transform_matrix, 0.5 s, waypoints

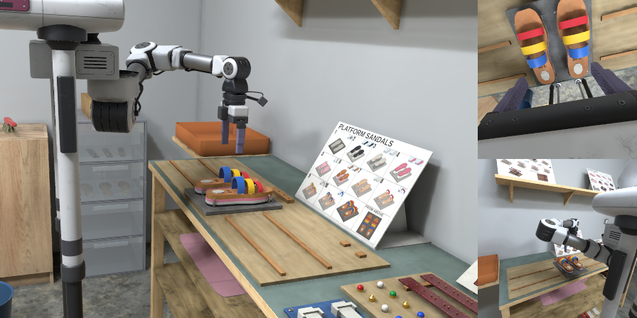R 582 0 185, 0 0 -100, 0 -100 0, 110. Base. Camera 50 -1341 508, 37 90 -25, 93 -37 6
matrix: 1.000 0.003 -0.004 0.582 0.003 -1.000 -0.001 0.000 -0.004 0.001 -1.000 0.185; gripper: 0.110
base: 0.000 0.000 0.000

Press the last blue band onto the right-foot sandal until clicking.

done
